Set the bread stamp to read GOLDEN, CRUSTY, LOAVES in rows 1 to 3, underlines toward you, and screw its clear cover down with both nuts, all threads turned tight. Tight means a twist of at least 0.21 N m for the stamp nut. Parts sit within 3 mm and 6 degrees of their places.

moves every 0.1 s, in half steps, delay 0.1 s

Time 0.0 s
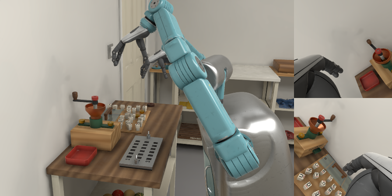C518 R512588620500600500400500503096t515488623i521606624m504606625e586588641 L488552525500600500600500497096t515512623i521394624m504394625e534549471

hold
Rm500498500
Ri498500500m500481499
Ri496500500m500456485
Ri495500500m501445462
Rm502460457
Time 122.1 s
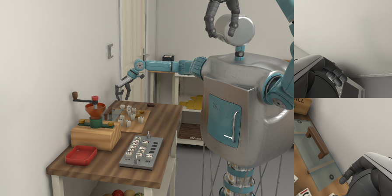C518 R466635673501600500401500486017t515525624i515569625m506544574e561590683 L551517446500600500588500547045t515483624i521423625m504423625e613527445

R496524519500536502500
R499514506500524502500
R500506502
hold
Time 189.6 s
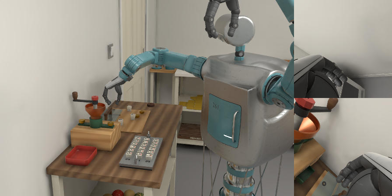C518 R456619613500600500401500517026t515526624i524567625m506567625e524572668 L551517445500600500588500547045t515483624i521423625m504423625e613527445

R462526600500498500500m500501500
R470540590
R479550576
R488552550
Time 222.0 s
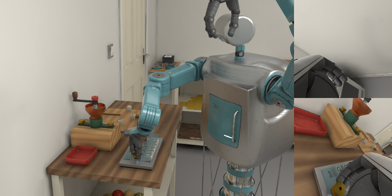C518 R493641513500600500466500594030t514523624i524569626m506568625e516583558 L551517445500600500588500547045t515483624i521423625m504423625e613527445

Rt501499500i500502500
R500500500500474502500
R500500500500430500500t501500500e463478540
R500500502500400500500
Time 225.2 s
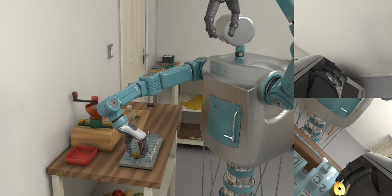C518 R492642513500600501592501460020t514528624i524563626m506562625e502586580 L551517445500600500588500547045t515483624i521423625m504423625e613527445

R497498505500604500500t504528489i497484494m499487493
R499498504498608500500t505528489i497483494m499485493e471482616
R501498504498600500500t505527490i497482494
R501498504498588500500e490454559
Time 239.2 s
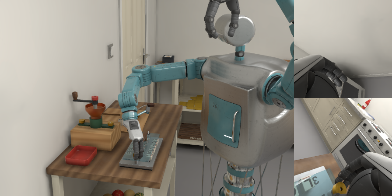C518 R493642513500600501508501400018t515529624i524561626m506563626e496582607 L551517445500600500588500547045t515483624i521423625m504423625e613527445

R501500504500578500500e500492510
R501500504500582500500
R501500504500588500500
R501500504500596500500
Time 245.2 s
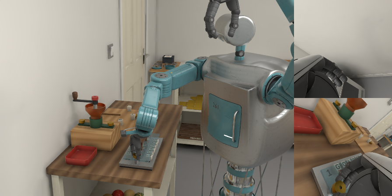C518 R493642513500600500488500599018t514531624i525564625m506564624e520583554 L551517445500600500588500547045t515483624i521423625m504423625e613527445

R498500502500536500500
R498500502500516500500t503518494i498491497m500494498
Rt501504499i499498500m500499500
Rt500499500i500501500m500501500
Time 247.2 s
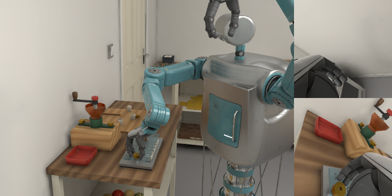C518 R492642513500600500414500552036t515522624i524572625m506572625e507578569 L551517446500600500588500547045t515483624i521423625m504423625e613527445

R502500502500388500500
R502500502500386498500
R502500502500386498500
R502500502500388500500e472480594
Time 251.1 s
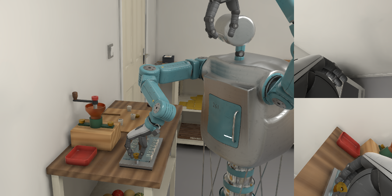C518 R493642512500600500408500538017t515532624i524561626m506566625e505578573 L551517445500600500588500547045t515483624i521423625m504423625e613527445

hold
R499500504502518500500
R499500504500538498500
R499500504500548498500
R499500504502544500500
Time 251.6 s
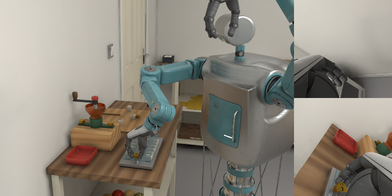C518 R492642512500600499416500554017t515531624i524561626m506566625e507580569 L551517445500600500588500547045t515483624i521423625m504423625e613527445

R501500506502528500500
hold
hold
R503500504500520498500
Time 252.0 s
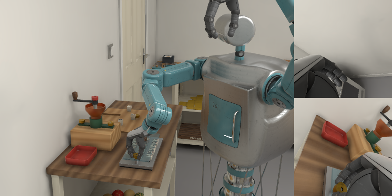C518 R492642512500600500426500567017t516531624i524561626m505565625e509581567 L551517445500600500588500547045t515483624i521423625m504423625e613527445

R503500505500538498500
R503500505502546500500t501528488m500489495
R503500505502544500500e523504473
R503500504500528498500
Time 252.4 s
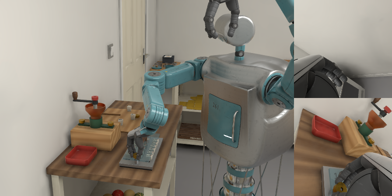C518 R492642513500600500449500586017t515531624i524561626m506565625e513583561 L550517445500600500588500547045t515483624i521423625m504423625e613527445

R503500504500510498500
hold
hold
R505500503500514500500
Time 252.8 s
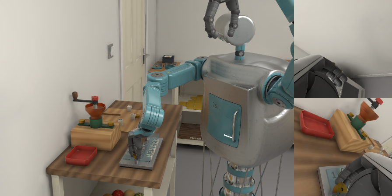C518 R492642513500600500454500589017t515531624i524561625m506565625e514583560 L550517445500600500588500547045t515483624i521423625m504423625e613527445

R505500503500526500500
R505500503500520498500
hold
hold
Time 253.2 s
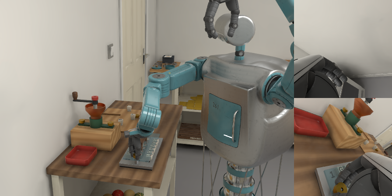C518 R492642513499600500465500594017t514531624i524560625m506565625e516584558 L550517445500600500588500547045t515483624i521423625m504423625e613527445

Rt502522492i498489496m500492497
Rt501508498i499496499m500497499
Rt500499500i500501500m500501500
Rt500499500i500501500m500501500
Rt499499500i500502500m500502500
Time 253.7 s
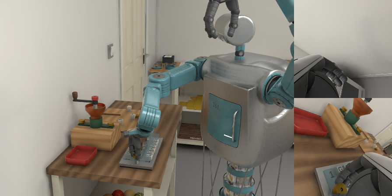C518 R492642513500600500466500594021t515528624i524562626m506566625e516584558 L551517445500600500588500547045t515483624i521423625m504423625e613527445

Rt499499500i499502500m500503500
Rt499496499i499506499m500506500
Rt500493499i499510499m500506500
R500500500500500500500t501495500i500509499m500503500
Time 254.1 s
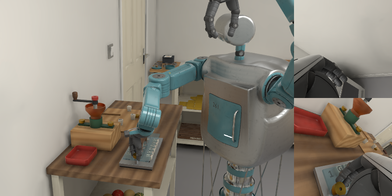C518 R493642513500600500465500594032t514524624i523569625m506572625e516584559 L551517445500600500588500547045t515483624i521423625m504423625e613527445

Ri500504500
R500500500500492500500t501500500i501500500m500499500
R500500500500454500500t500501500e475484526
R498500500500412500500i500499500
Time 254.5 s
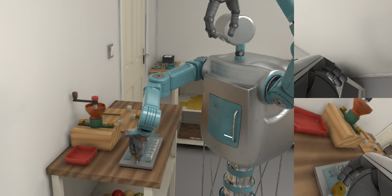C518 R493642513500600500460500592037t515521624i524573625m506572625e514582561 L551517445500600500588500547045t515483624i521423625m504423625e613527445

R498500502500392500500
R500500502500388500500e450468576
R502498500500386500500
R502500500500386498500e460466584
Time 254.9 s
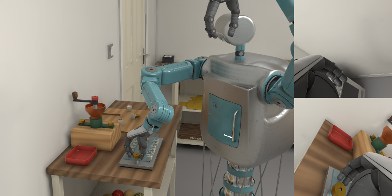C518 R492642513500600500407500537036t515522624i524572625m506572625e503576576 L551517445500600500588500547045t515483624i521423625m504423625e613527445

R502500502500388498500
R500500502500388498500
R500500502500386500500e476482593
R500500500498388500500
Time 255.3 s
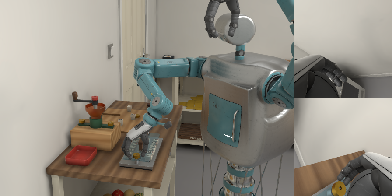C518 R492642513500600501410500457035t515522624i524572625m506572625e497571594 L551517445500600500588500547045t515483624i521423625m504423625e613527445

R500498500498400498500e491484567
R498500500500410498500e499470535
R498500500500418498500
R498498498498430498500
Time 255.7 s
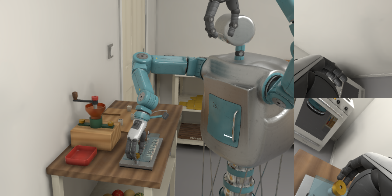C518 R493643514500600501461501408035t515522624i524572625m506572625e496566604 L551517446500600500588500547045t515483624i521423625m504423625e613527445

R495498497498438500500
R495498497498440502500e496536503
R502500498498452500500e496554509
R506500501
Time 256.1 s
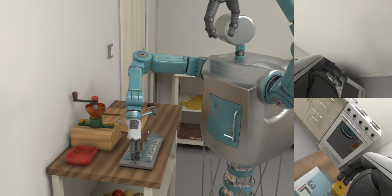C518 R492642513500600500504500400035t515522624i524572625m506572625e496572605 L551517445500600500588500547045t515483624i521423625m504423625e613527445

R507500503e499516506
hold
hold
R500500500500498500500
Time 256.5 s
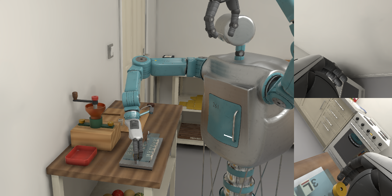C518 R493642514500600500510500401035t515522624i524572625m506572625e496574606 L551517446500600500588500547045t515483624i521423625m504423625e613527445

Rt500504500i500496500m500496500
R500500500
Rt500504500m500496500
Rt500504500i500496500m500496500
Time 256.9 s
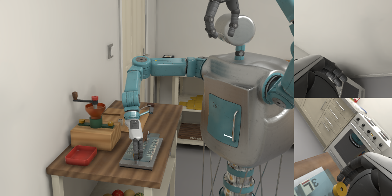C518 R493642514500600500511500401029t515525624i524569625m506569625e496574606 L551517445500600500588500547045t515483624i521423625m504423625e613527445

Rm500499500
Rt500503500i500496500m500501500
Rt500499500i500496500
hold
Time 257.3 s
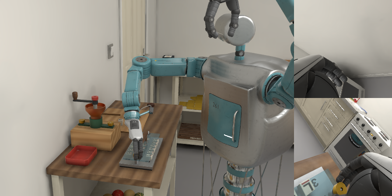C518 R493642514500600500511500401025t515527624i524564625m506569625e496574606 L551517445500600500588500547045t515483624i521423625m504423625e613527445

Rt501509498i499497499m500495499
Rt501517496i499494498m500492498
R500500500500510500500t501513496i499496498m500494498
R500500500500530500500t501515496i499494498m500493498
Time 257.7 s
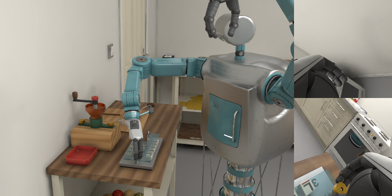C518 R493642514500600500508500400021t515530624i524564625m506567625e496573606 L551517446500600500588500547045t515483624i521423625m504423625e613527445

R500500498500544500500t502517495i499492498m500492497
R500500498502548500500t502518494m499491496
R498500498500538500500t502519494i499492498m499490496
R496500501500520500500t502521492i498492497m499489495
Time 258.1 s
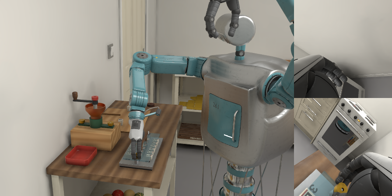C518 R494642513500600500477500403017t514532624i524561624m506567625e496568605 L551517445500600500588500547045t515483624i521423625m504423625e613527445

Rt504524491i498491497m500487495
Rt504524490i498490496
hold
R496500501500504500500
R496500499500516500500
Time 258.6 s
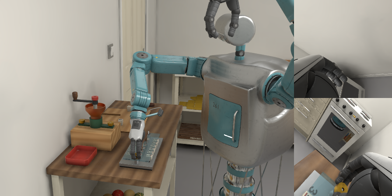C518 R494642513500600500476500403017t514532623i524561624m507567625e496569605 L551517445500600500588500547045t515483624i521423625m504423625e613527445

R496500499500526500500
R496498501500520500500
Re501492496
R494500501
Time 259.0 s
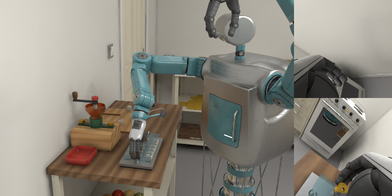C518 R494642513500600500464500407017t513532623i524561624m507567625e496569604 L551517445500600500588500547045t515483624i521423625m504423625e613527445

Rt506524490i498492497m498486494
hold
Rt503512496i499496498m499492497
Rt499500500i500499500m501500500
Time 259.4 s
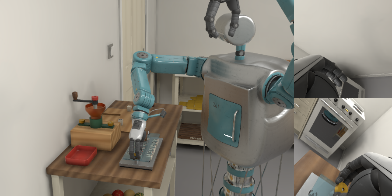C518 R494642513500600499464500407017t515532623i524561624m506567625e496568604 L551517445500600500588500547045t515483624i521423625m504423625e613527445

Rt499499500i500501500m501501500
Rt499499500i500501500m501502500
R496500501t499499500i500502500m500502500
Rt499498500i500502500m500503500
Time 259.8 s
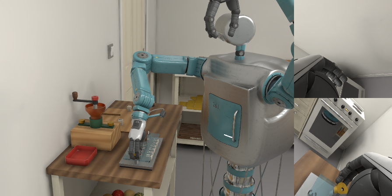C518 R493642513500600500464500407022t514529624i524564624m507569625e496568604 L551517445500600500588500547045t515483624i521423625m504423625e613527445

Rt500492500i500507500m500505500
Rt501491500i500509500m500503500
Rt501494501i500506501m499501501
hold
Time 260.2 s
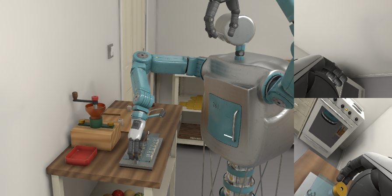C518 R493642513500600500464500407037t514521624i524572625m507573625e496568604 L551517445500600500588500547045t515483624i521423625m504423625e613527445

hold
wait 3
R500498500t501505500i500497500m500496500
Rt501507500i500495500m500494500
Rm500494500
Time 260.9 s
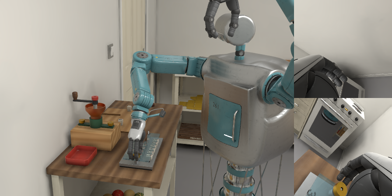C518 R493642513500600500464500407028t515526625i524569625m506568626e496568604 L551517445500600500588500547045t515483624i521423625m504423625e613527445

Rt500505500i500495500m500494500
Rt500505500i500495500m500497499
Ri500495500m500499499
Rt500499500i500495500
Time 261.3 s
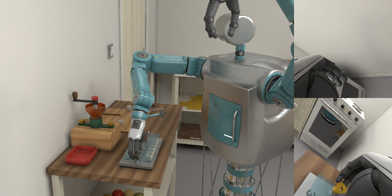C518 R493642513500600500464500407021t515529625i524564625m506567626e496568604 L551517445500600500588500547045t515483624i521423625m504423625e613527445

Rt500502499i499500500m500498499
Rt501513496i499495498m500493497
Rt502524492i498490496m500488495
Rt503530488i498486495m499485494
Rm499485494
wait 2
R498498498500504502500
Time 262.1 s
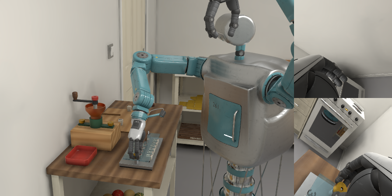C518 R493642513500600500464500407017t516532624i524562625m506566625e496568604 L551517445500600500588500547045t515483624i521423625m504423625e613527445

R498498498500518502500
R498498498500532500500
R498498498500526500500
hold
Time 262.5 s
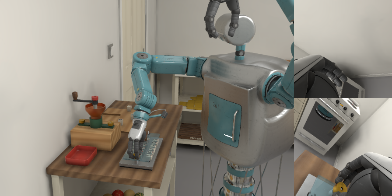C518 R493642513500600500451500413017t514532624i524561625m506566625e496569603 L551517445500600500588500547045t515483624i521423625m504423625e613527445

hold
hold
R496500501500520500500
R494500501500536500500
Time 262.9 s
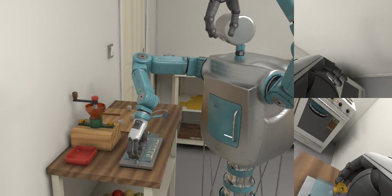C518 R493642513500600500449500414017t513532624i524561625m506566625e496570602 L551517445500600500588500547045t515483624i521423625m504423625e613527445

R494500501500530500500
hold
Rt508528488i497489496m499484493
hold
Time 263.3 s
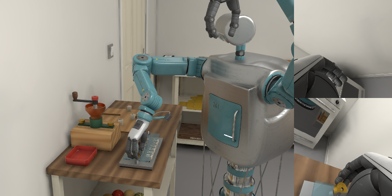C518 R493642513500600500436500423017t513532624i524560625m506567625e496571601 L551517445500600500588500547045t515483624i521423625m504423625e613527445

hold
R495500503500518500500
R495500503500532500500
R495500503502526502500e502496481
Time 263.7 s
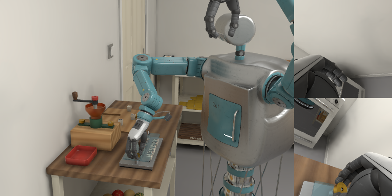C518 R493642513500600499431500428017t513532624i524561625m506566625e496572599 L551517445500600500588500547045t515483624i521423625m504423625e613527445

R495500503502512502500
hold
R495500505500504500500
Rt509528488
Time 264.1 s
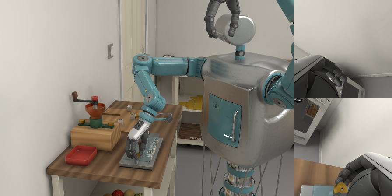C518 R493642513500600500426500433017t513532624i524561625m506567625e496571598 L551517445500600500588500547045t515483624i521423625m504423625e613527445

hold
Rt505515496i499494498m499491497
Rt499500500i500499500m500499500
Rt499499500i500501500m500501500
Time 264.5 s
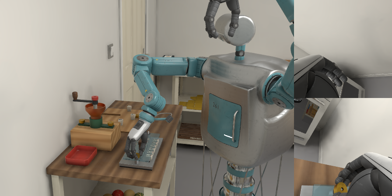C518 R493642513500600500425500434019t513531624i524561625m506567626e496571598 L551517445500600500588500547045t515483624i521423625m504423625e613527445

Rt500499500i500502500m500501500
Rt500499500i499502500m500502500
R496500503t500498500i499502500m500502500
Rt501491500i500508500m500507500
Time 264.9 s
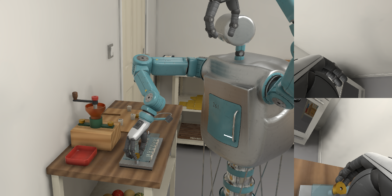C518 R493642513500600500425500434024t513528624i524565625m507570626e496571598 L551517445500600500588500547045t515483624i521423625m504423625e613527445

Rt502492500i500509500m500505500
Rt502495500m500501500
Ri500502500
hold
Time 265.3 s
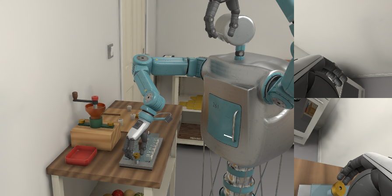C518 R493642513500600500424500435037t515521624i524573625m507573626e496571598 L551517445500600500588500547045t515483624i521423625m504423625e613527445

hold
R502494500
R502486500
R500472500500498500500
R500456502500494500500
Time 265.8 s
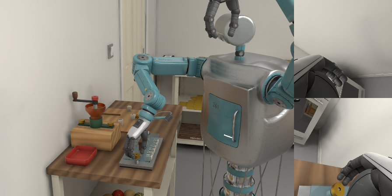C518 R493639513500600500425500434037t515521624i524573625m507573626e496569599 L551517445500600500588500547045t515483624i521423625m504423625e613527445

R501434506500482500500
R503416516500470500500e503446544
R507410535500466500500
R509414555500464500500
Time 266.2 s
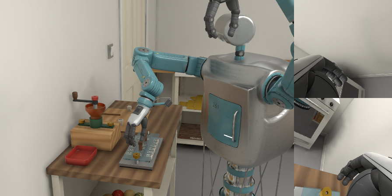C518 R494621518500600500440500420037t515521624i524573625m507573626e497560608 L551517445500600500588500547045t515483624i521423625m504423625e613527445

R508430576500464500500
R505450593502464500500
R501470604502464498500
R496486609502464498500
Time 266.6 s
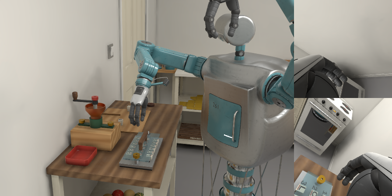C518 R495611535500600500460500408037t515521624i524573625m507573626e501557631 L551517445500600500588500547045t515483624i521423625m504423625e613527445

R491496612500464500500
R490504610500464500500e546530605
R488510611502464500500
R486514611502462500500
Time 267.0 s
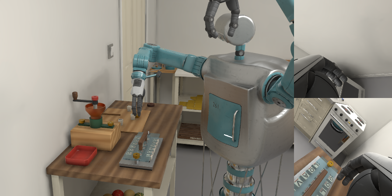C518 R493611558499600499486499401037t515521624i524573625m507573626e510564653 L551517446500600500588500547045t515483624i521423625m504423625e613527445

R484518610502462498500
R484520610502464498500
R486522609502464500500
R486524611504464499500
